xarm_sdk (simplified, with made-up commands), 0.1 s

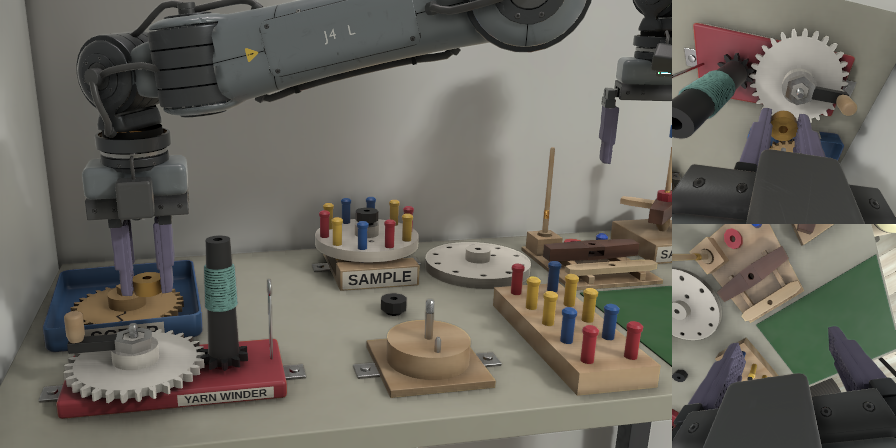R 390 28 184, 0 0 -100, 0 -100 0, 94. L 41 576 109, 1 -1 -100, -36 93 -1, 28. Base. Camera -595 263 388, 94 17 -31, 18 -98 0
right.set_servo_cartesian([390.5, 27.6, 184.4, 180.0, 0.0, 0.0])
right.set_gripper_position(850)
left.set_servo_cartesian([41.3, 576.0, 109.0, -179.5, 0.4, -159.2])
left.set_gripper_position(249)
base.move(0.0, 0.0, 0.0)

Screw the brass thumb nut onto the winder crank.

right.set_servo_cartesian([390.4, 27.8, 184.4, 180.0, 0.0, 0.0])
left.set_servo_cartesian([17.0, 581.6, 101.0, -180.1, 0.0, -144.7])
left.set_gripper_position(0)
base.move(0.2, 0.1, 0.0)
